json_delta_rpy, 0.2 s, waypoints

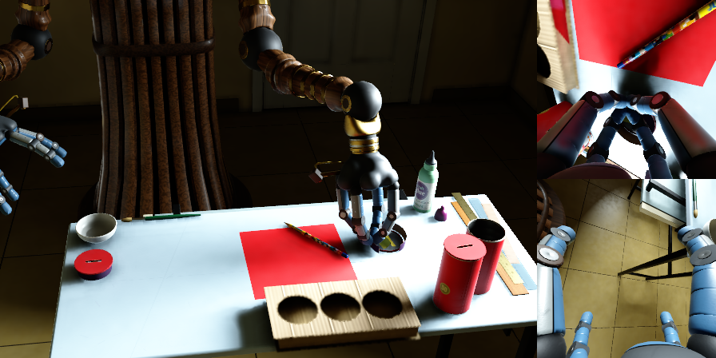R 515 -296 7, 25 63 -74, 88 -47 -10, 195, tips 0 -110 179, 109 0 179, 0 109 179, -109 0 179. L 846 430 26, 43 5 -90, -55 -78 -30, 3, tips 0 11 178, 11 1 176, 0 -12 177, -12 -2 177. Camera 1900 33 904, -82 14 -56, 15 99 3

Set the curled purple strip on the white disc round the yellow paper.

{"right": {"position": {"x": -0.1, "y": -0.1, "z": 0.0}, "rotation": {"roll": 0.0, "pitch": -0.1, "yaw": 0.0}}, "left": {"position": {"x": 0.4, "y": 0.1, "z": 1.6}, "grip": 0.10, "thumb": {"thumb_x": 0.0, "thumb_y": 9.7, "thumb_z": 1.5}, "index": {"index_x": 9.2, "index_y": -1.0, "index_z": 2.5}, "middle": {"middle_x": 0.5, "middle_y": -8.6, "middle_z": 2.5}, "ring": {"ring_x": -8.1, "ring_y": 2.0, "ring_z": 1.5}}}
